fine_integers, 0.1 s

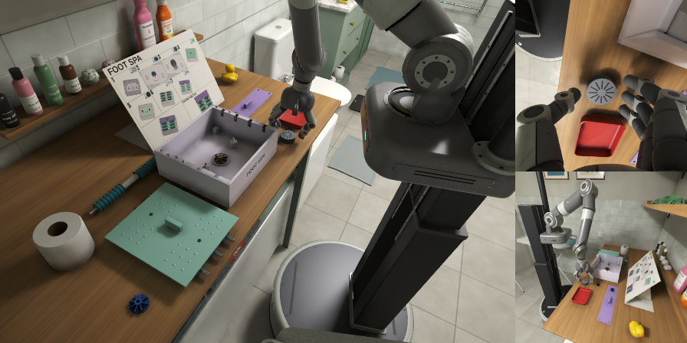R 342 -269 44, 9 1 -100, 99 -6 9, 72, tips 0 -48 176, 30 46 178, 0 47 178, -30 46 178. Base. Camera 317 683 731, 10 -71 -69, -98 -19 6
34186,-26935,4421,22458,21125,1061,7182,0,-4807,17562,3034,4600,17813,0,4705,17813,-3034,4621,17812,0,0,0

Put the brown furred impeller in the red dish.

34039,-26827,5501,22473,21146,1045,7194,0,-4846,17564,3034,4585,17823,0,4670,17785,-3034,4598,17827,-16,1,1
